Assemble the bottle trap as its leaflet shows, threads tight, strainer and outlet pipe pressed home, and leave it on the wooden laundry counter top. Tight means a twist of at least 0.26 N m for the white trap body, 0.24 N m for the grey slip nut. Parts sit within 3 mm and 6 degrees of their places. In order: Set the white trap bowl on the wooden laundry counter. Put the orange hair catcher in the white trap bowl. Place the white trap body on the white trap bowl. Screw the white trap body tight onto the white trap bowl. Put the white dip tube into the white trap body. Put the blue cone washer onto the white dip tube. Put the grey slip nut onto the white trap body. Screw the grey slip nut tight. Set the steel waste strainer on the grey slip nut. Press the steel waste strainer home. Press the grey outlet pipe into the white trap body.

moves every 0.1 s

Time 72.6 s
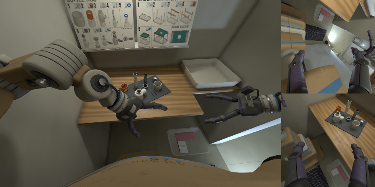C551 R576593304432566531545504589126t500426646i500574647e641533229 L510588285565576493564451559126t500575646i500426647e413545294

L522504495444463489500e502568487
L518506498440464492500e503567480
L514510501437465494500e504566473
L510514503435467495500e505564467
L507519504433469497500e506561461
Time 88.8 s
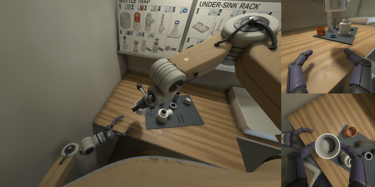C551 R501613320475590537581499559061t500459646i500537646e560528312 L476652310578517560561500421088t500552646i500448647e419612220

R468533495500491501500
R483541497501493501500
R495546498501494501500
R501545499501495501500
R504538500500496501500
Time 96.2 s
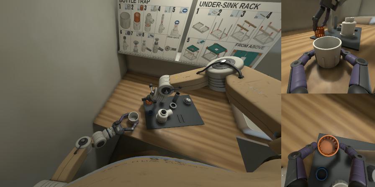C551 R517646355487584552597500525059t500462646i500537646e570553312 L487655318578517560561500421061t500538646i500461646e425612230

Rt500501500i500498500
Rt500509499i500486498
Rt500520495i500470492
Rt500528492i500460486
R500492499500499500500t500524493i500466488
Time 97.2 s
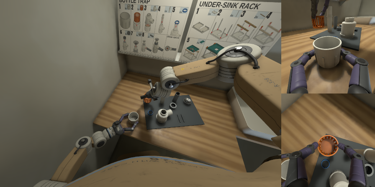C551 R513632351481584551594500535053t500465646i500535646e573543313 L487655318578517560561500421061t500538646i500461646e425612230

R470480457500484499500
R469484455500483499500i500482496
R468484454500482500500t500512498
R468483455499483500500
R471490458499485500500i500483497
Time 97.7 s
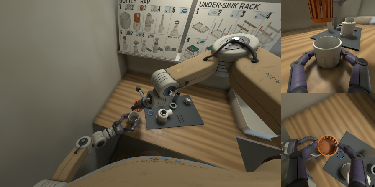C551 R496623326467584542578499562053t500465646i500534646e565537313 L487655318578517560561500421061t500538646i500461646e425612230

R474503464500488500500
R482514474500491500500
R492520487500494500500
R499517496500496500500
R502509499
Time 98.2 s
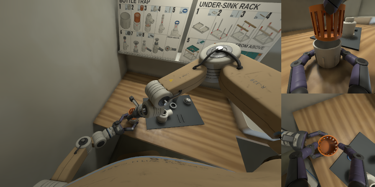C551 R489630318462584538570499572054t500465646i500535647e558543312 L487655318578517560561500421061t500538646i500461646e425612230

hold
hold
R499503500499500500500
R498507501498500501500
R498508501
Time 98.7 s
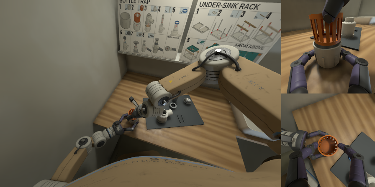C551 R489633318462585537570501572054t500465646i500535647e559545313 L487655318578517560561500421061t500538646i500461646e426612230

R500510500
R501515499
R501521499
R501520499
R501514499
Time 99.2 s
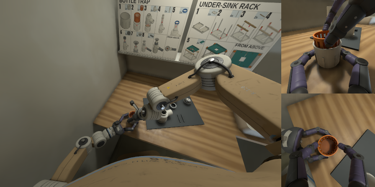C551 R489641318462585536570501572054t500465646i500535647e559551312 L487655318578517560561500421061t500538646i500461646e425612230

R501506499
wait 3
R500499499t500506499i500491499
Rt500501500i500499500
Rt500498500i500502500
Rt500496500i500504500
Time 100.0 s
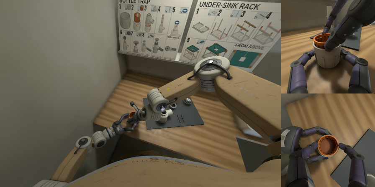C551 R489643318461585536570501572057t500463646i500537647e560553312 L487655318578517560561500421061t500538646i500461646e425612230

Rt500494500i500505500
hold
Rt500498500
Ri500501500
hold
R501498499
R501492499500500499500
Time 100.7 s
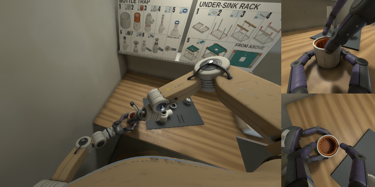C551 R489643318461585536570501572066t500458646i500541647e560553312 L487655318578517560561500421061t500538646i500461646e425612230

R501481499499500498500
R509474500496500496500
R524472502495500494500
R539474503493501492500
R548478504491501490500
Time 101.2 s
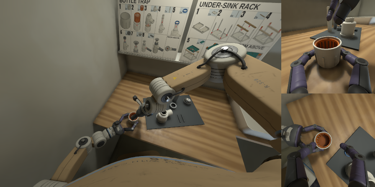C551 R498632319468590531570500572066t500458646i500541647e565542313 L488655318578517560561500421061t500538646i500461646e426612230

R551481504488501489500e530471500
R552483504487501487500
R553482504487501486500
R553482504487500487500
R549488504488500488500
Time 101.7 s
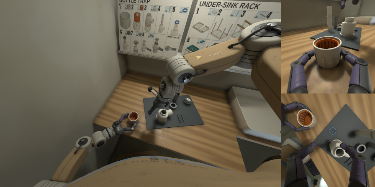C551 R521624321486598514571500571066t500458646i500541647e579528312 L487654318578517560561500421061t500538646i500461646e425612230

R543499503490501490500
R531510502493501492500
R516517501495500495500
R503516499497500497500
hold
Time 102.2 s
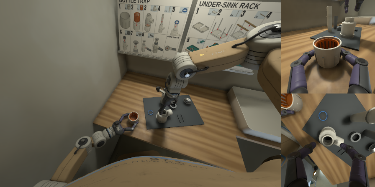C551 R537628322499600500571501571066t500458646i500541647e582530312 L487654318578517560561500421061t500538646i500461646e425612230

R500501499
hold
hold
hold
R499506498t500505500i500495500
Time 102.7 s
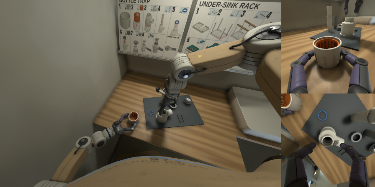C551 R537629322500600500571500570066t500458646i500541647e582531312 L487654318578517560561500421061t500538646i500461646e425612230

R498513498
R499517498t500505500i500495500
R500515498t500505500i500495500
R500509499t500508499i500488498
Rt500502500i500497500
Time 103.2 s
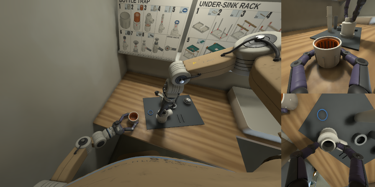C551 R537636322500600500571500570045t500468646i500530646e580536312 L487654318578517560561500421061t500538646i500461646e425612230

R500499499
hold
Rt500506500i500495500
Rt500511500
Rt500505500
Rt500502500i500494500
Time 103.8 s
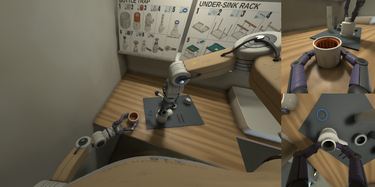C551 R537636322500600500571500570038t500474646i500528647e580536312 L487654318578517560561500421061t500538646i500461646e425612230

Rt500506498i500490497
Rt500520493i500473490
R500497499t500530487i500460480
R500486499500499500500t500530487i500460480
R498474499500498500500
